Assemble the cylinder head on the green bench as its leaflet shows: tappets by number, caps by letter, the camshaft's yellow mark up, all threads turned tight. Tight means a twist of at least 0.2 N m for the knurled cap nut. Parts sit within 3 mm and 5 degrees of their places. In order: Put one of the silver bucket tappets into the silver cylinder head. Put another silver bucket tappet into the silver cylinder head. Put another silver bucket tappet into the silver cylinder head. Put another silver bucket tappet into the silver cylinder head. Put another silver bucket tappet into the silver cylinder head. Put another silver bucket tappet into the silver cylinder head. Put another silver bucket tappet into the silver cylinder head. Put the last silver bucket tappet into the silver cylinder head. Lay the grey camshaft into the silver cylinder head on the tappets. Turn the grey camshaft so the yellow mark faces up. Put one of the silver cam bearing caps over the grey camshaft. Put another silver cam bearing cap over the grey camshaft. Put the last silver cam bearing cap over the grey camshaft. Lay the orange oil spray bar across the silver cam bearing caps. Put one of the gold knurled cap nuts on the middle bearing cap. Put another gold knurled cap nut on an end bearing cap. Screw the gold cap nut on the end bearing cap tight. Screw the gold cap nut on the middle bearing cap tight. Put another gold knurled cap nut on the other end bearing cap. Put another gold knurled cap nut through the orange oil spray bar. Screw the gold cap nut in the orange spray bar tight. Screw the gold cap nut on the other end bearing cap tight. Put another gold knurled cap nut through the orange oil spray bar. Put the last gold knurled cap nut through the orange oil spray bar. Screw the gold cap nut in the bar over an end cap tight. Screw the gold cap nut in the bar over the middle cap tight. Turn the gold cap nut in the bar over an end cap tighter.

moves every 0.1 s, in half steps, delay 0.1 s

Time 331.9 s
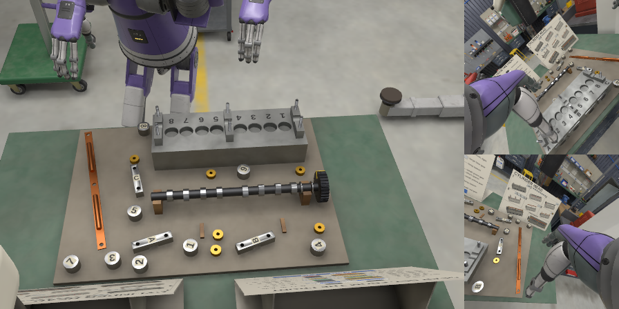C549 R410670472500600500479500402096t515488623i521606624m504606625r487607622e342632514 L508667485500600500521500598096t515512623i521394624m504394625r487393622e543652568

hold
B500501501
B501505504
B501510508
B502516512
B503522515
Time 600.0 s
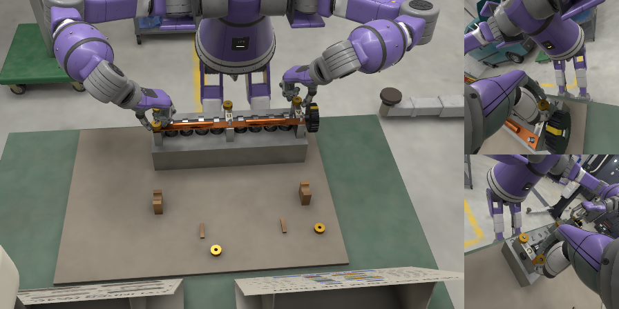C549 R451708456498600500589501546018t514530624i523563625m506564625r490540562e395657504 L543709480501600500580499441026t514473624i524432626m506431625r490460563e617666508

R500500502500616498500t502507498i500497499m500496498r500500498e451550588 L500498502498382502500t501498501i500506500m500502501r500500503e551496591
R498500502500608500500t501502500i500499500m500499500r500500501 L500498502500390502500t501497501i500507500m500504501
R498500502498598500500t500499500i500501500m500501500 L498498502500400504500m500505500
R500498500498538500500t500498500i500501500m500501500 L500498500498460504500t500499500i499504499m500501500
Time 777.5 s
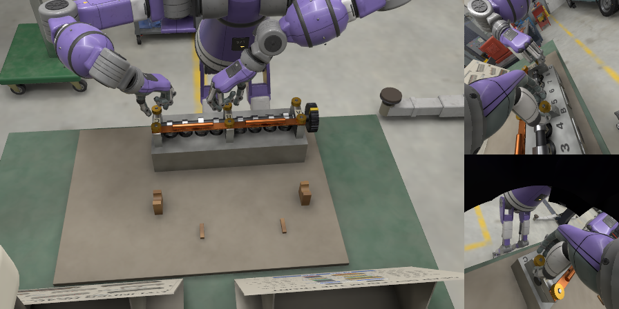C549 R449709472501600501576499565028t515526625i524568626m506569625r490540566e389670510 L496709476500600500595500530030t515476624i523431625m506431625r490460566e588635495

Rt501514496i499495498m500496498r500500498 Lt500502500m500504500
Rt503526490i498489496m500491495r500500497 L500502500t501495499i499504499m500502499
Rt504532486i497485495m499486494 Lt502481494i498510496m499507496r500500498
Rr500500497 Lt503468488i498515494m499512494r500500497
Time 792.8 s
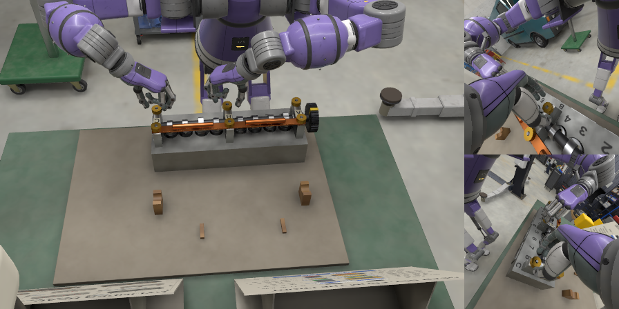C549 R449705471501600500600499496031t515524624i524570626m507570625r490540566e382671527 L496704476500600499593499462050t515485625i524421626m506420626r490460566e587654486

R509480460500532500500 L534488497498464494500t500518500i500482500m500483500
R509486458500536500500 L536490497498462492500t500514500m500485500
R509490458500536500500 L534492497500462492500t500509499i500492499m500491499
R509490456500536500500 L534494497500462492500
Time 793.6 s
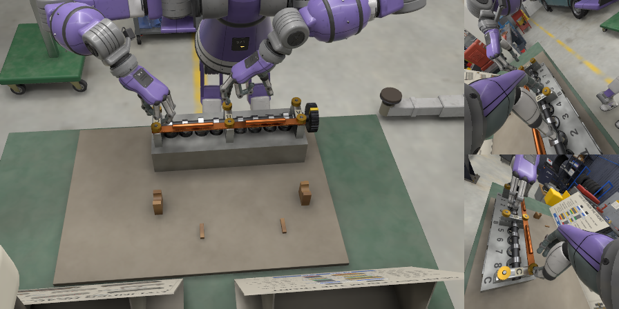C549 R453699455501600500586500450031t515524624i524570626m507570625r490540566e385669520 L510700475510599501598490514096t515509624i524398625m507398625r490460566e598640499

R509490458500536500500 L534496497502462492500e521496521
R509494458500536500500e511488474 L536498497502462492500e523508517
R511488456498536500500e513480476 L534492495502462492500e520504515
R511490458498536500500 L536496497504462492500e518508513
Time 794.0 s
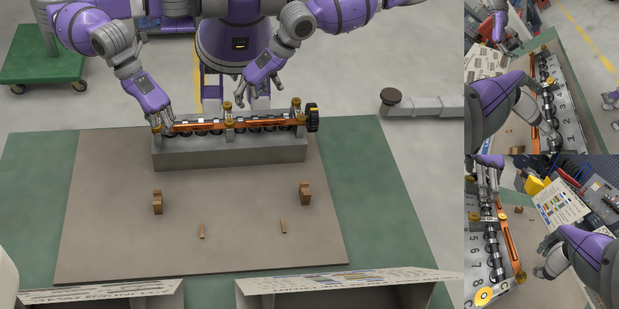C549 R455697446501600500571500429031t515524624i524570626m507570625r490540566e387667515 L518699475515599506590484540096t515509624i524398625m507398625r490460566e602638504

R509490458500536500500 L536496497504462494500e518512511
R509490458500536500500 L536496495504464494500e518514509
R509490458498534502500 L534496495504464494500e514512508
R509494460498534502500 L534496495506462494500e512506510
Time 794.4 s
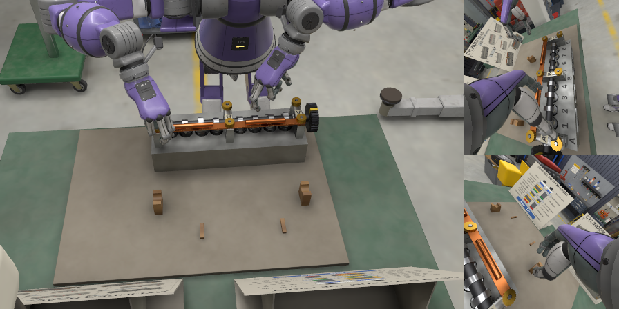C549 R457695437501600500551500414031t515524624i524570626m507570625r490540566e390663509 L525698474516598513576479562096t515509624i524398625m507398625r490460566e606640507

R507492466498528500500 L536496497506462494500e512504512
R505492476500520500500 L536496497506462494500e514508510
R504496488500510500500 L536498497506464496500e510510508
L536496495506464496500
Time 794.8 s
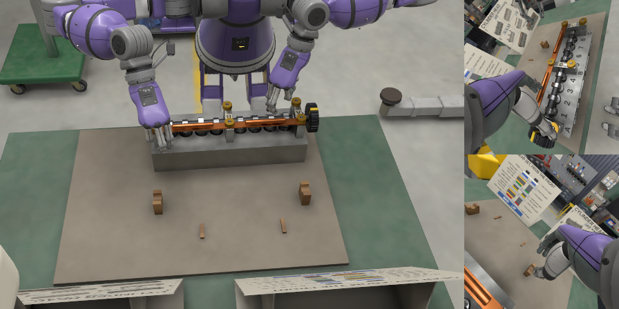C549 R459693431501600500534500406031t515524624i524570626m507570625r490540566e394661503 L533698474515596522555474579096t515509624i524398625m507398625r490460566e609642509

L536496495506462496500e510506510
L536496495508462496500e512514506
L536496495508462496500
L538496495508462496500
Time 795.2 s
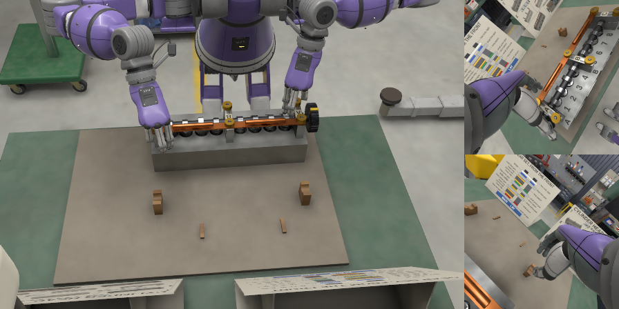C549 R459694430501600500534499406031t515524624i524570626m507570625r490540566e395660503 L540697473510595530532468589096t515509624i524398625m507398625r490460566e612644511

L538498497506464498500
L538500497506464498500
L536510497508464500500
L534520497508464500500
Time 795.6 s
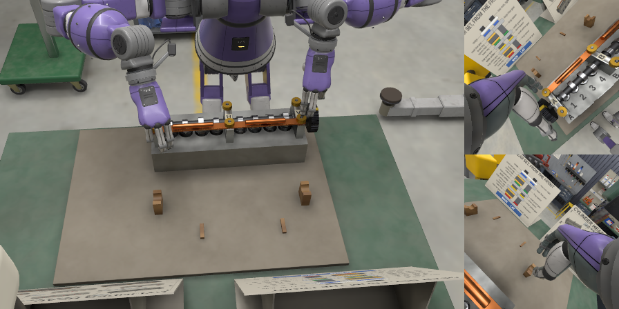C549 R459693431501600499534499406031t515524624i524570626m507570625r490540566e395660503 L548696473503593536506464593096t515509624i524398625m507398625r490460566e615645514

L526536497506474500500
L514546500
L504536500500498498500
L500514500
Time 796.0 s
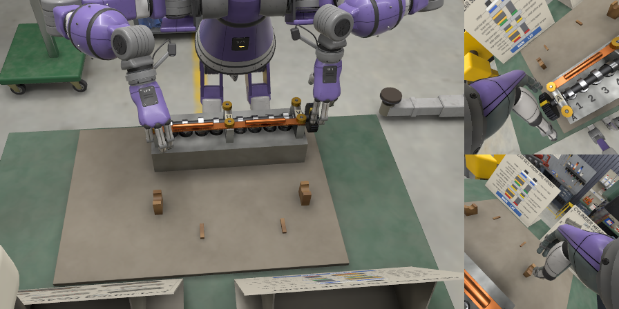C549 R459694430501600500534499406031t515524624i524570626m507570625r490540566e395660503 L552704473497592540492460591096t515509624i524398625m507398625r490460566e617648515

L498502500500500500500
hold
L500502500
L502512500
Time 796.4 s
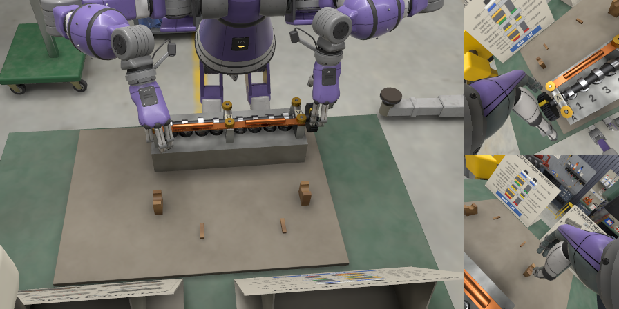C549 R459693430501600499534499406031t515524624i524570626m507570625r490540566e395660503 L552705472497592540492460591096t515509624i524398625m507398625r490460566e617649515

L502526502498500500500e506506504
L502542502e506510502
L502548502
L502548502
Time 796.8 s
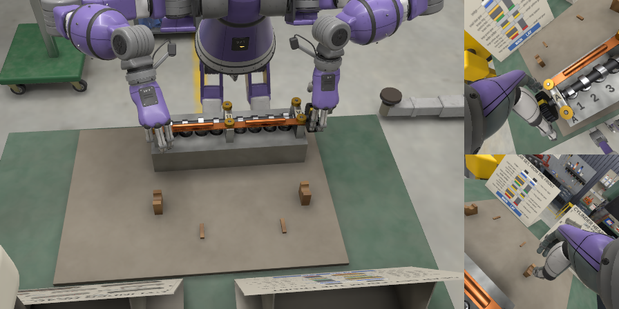C549 R459694430501600500534499406031t515524624i524570626m507570625r490540566e395660503 L552711473497592539492461592096t515509624i524398625m507398625r490460566e617650515

L502538500
L500524500
hold
hold
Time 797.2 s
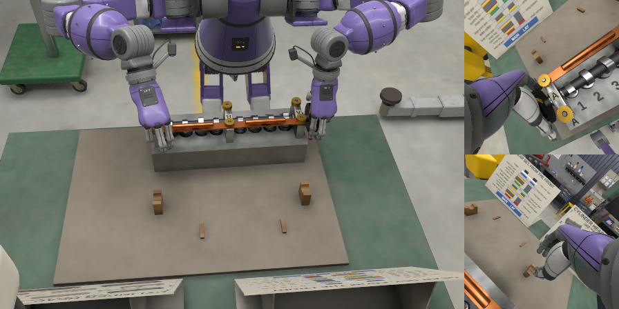C549 R459693430501600499534499406031t515524624i524570626m507570625r490540566e395660503 L552718473497592539492461592096t515509624i524398625m507398625r490460566e618654514

Lt500497500i500502500m500503500
Lt500492500i500508500m500509500
Lt500488500i500512500m500513500
Lt500492500i500508500m500501500
Lt500495500i500501500m500502500r500500499
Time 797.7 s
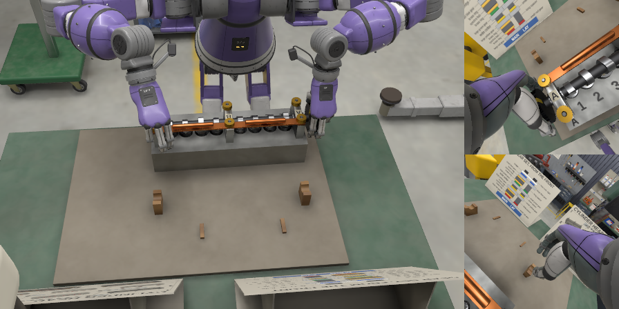C549 R459693430501600500534499406031t515524624i524570626m507570625r490540566e395660503 L552718473497592539492461592080t515501624i524406626m506406625r490460566e618654514

Lt500489501i499504501m500506500r500500497
Lt501480501i499509502m500512500
Lt501479500i499511501r500500497
L500500500498500500500t501478499i499513500m500513499r500500497
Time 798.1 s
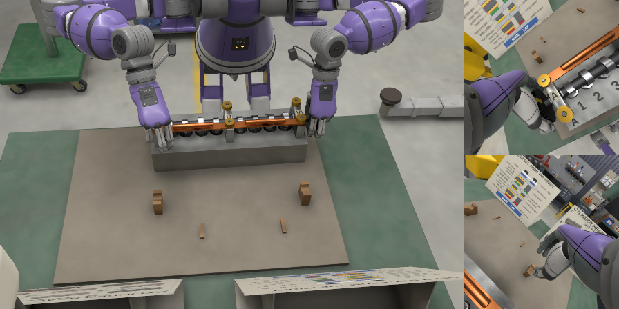C549 R459693430501600499534499406031t515524624i524570626m507570625r490540566e395660503 L552718473497592539492461592075t515496625i524407626m507407625r490460564e618654514

L500500500494500500500
L500500502490500500500r500500497
L500498504482500501500t501477499
L500498504476500499500r500499497
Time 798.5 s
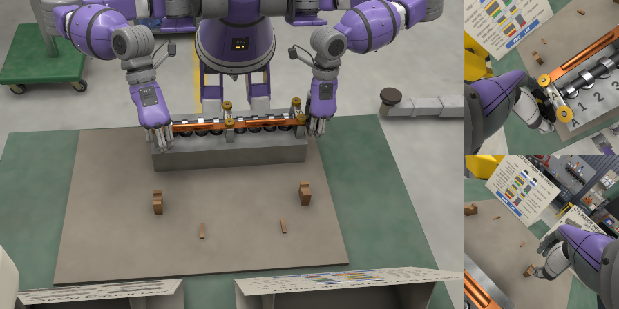C549 R459694430501600500534499406031t515524624i524570626m507570625r490540566e395660503 L552718473497593535492464593074t515497625i523408626m507408625r490460561e619654514

L500498504476500499500
L500498504480500499500
L500500504486500498500r500499498
L500500502490500498500
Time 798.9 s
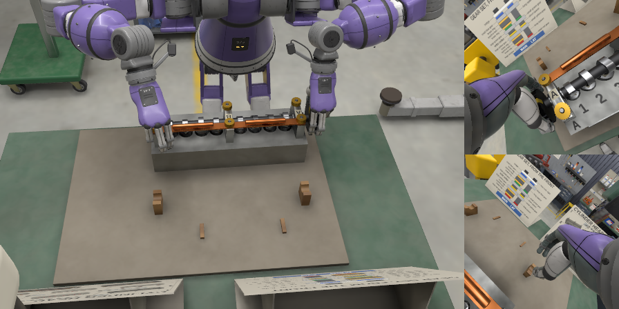C549 R459694430501600500534499406031t515524624i524570626m507570625r490540566e395660503 L552718473498598520492480598074t515497625i523408626m507408625r490459558e621655518

hold
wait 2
Lt500487500i500506501m500507500
Lt500499500i500501500m500501500
Lt500501500i500499500m500499500
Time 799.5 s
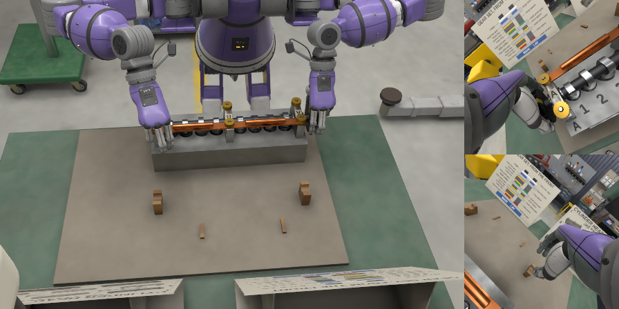C549 R459694430501600500534499406031t515524624i524570626m507570625r490540566e395660503 L552718473498599516492484598074t515497625i524407626m507408625r490458556e621656518

Lt500501500i500499500m500498500
Lt500502500i500498500m500498500
Lt500502500i500497500m500497500
Lt500507500i500493500m500493500r500501503
Lt500507500r500501505
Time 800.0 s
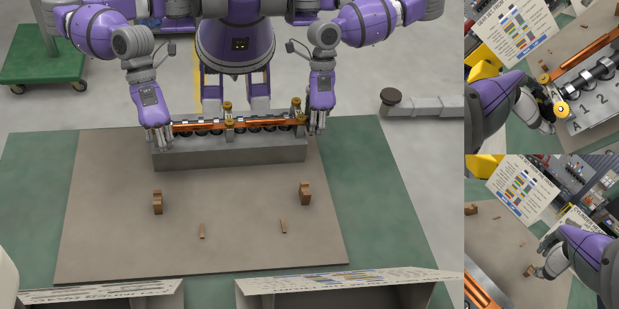C549 R459693430501600500534499406031t515524624i524570626m507570625r490540566e395660503 L552718473498599516492484598082t515501625i524404626m507404625r490458556e621656518

Li500497500r500501505
Lr500501506
L500494500t500501500r500501505
L500484498
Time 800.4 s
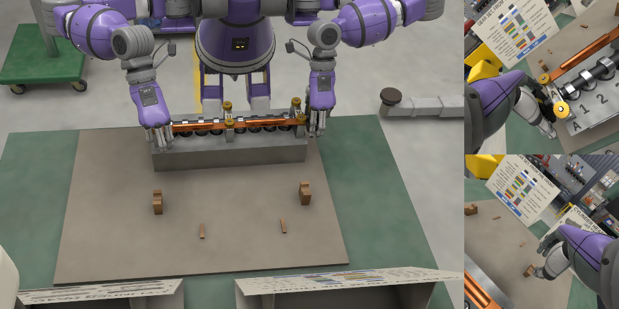C549 R459694430501600500534499406031t515524624i524570626m507570625r490540566e395660503 L552718473498599516492484598094t515507625i524399626m507399625r490460563e621656518

L500470496r500500502e496478506
L500456494
L504444488
L511440480498502500500
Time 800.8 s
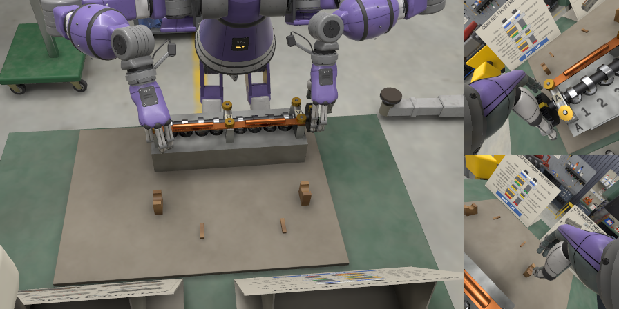C549 R459694430501600500534499406031t515524624i524570626m507570625r490540566e395660503 L552711472498599516492484598094t515508624i524399626m507399625r490460566e621652519

L523448465496508500500
L540460445492514500500
L554470430490516500500
L560474424488518500500
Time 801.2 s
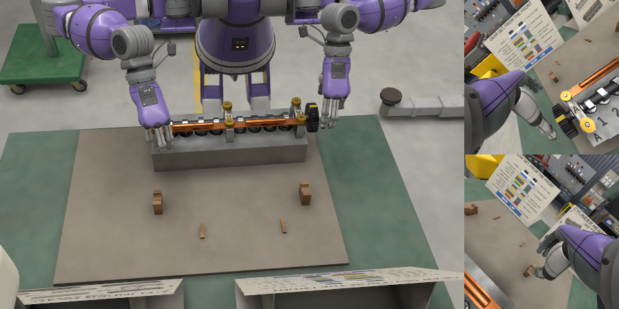C549 R459693430501600499534499406031t515524624i524570626m507570625r490540566e395660503 L558701463499599512499488599094t515508624i524399626m507399625r490460566e622652523

L560476424486518500500e510512516
L560476422486518500500
L552478432488516500500
L540484449492512500500
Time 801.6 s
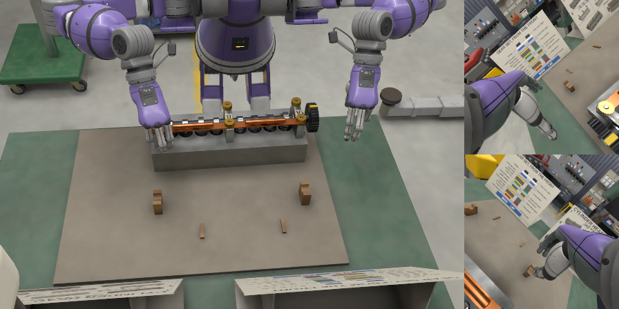C549 R459693430501600499534499406031t515524624i524570626m507570625r490540566e395660503 L571695447500600504511496599094t515508624i524399626m507399625r490460566e624655525

L525490467494508500500
L510496486
hold
hold
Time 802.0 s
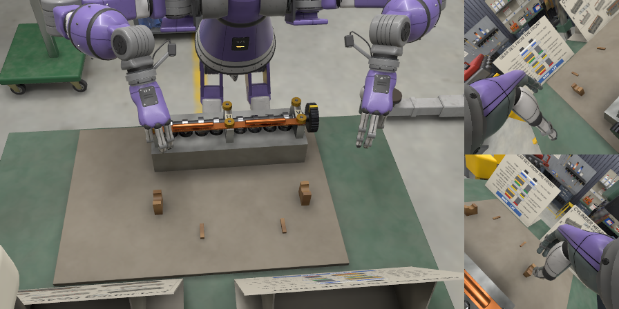C549 R459694430501600500534499406031t515524624i524570626m507570625r490540566e395660503 L575694441499600501516499599094t515508624i524399626m507399625r490460566e624656525

hold
R498502504500494500500t500498500i500502500m500502500
R498502508500486500500
R496502512500476500500
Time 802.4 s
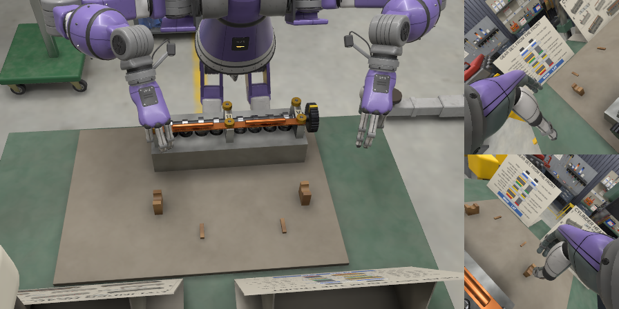C549 R459694431500600500537499407033t515523624i524571626m507571625r490540566e395660503 L575694441500600500516500599094t515508624i524399626m507399625r490460566e624656525

R494502514500468500500
R494502516500464500500
R494504516500462500500
R494502516500462500500
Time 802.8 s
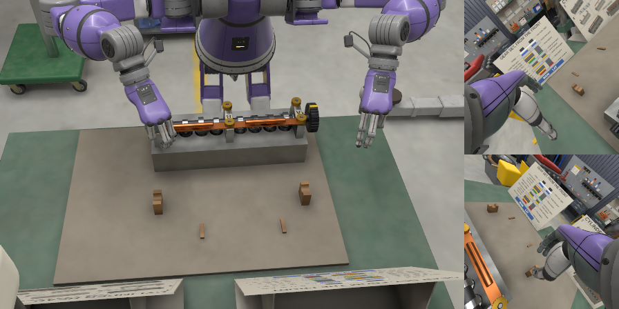C549 R458694434500600499557499418035t515522624i524572626m507572625r490540566e392662505 L575694441500600500516500599094t515508624i524399626m507399625r490460566e624656525

R495504518502462500500
R495504518502464500500
R494502516500464500500
R495502518500462500500
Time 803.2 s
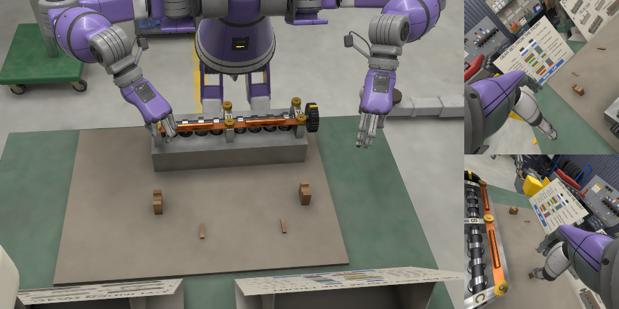C549 R456695438500600500576500436035t515522624i524572626m507572625r490540566e391665507 L575694441500600500516500599094t515508624i524399626m507399625r490460566e624656525

R495502518500462500500
R495504518502462500500e500500498
R494504516502462500500e502500494
R494502516500462500500e504502492
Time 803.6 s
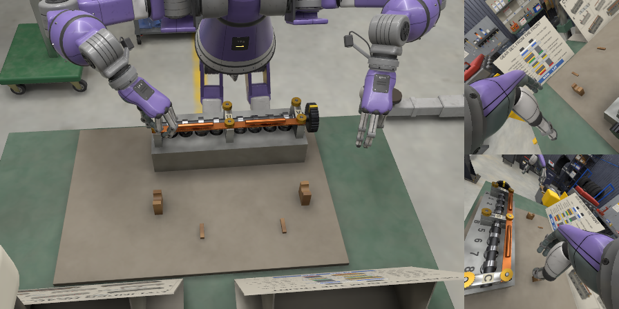C549 R455695441500600500591500459035t515522624i524572626m507572625r490540566e391666507 L575693441500600500516500599094t515508624i524399626m507399625r490460566e624656525

R495504518500464500500e502504494
R497502518500464500500e504500492
R496504516500462500500e506500490
R494504516502462500500
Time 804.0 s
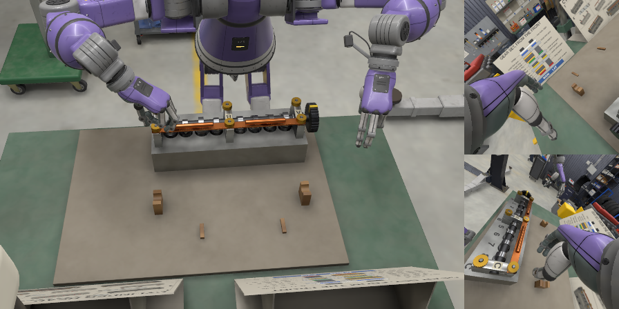C549 R454696445501600500599499484035t515522624i524572626m507572625r490540566e392666506 L575694441500600500516500599094t515508624i524399626m507399625r490460566e624656525

R494504516502464500500
R495504518500462500500
R495502518500462500500
R495502518500464500500
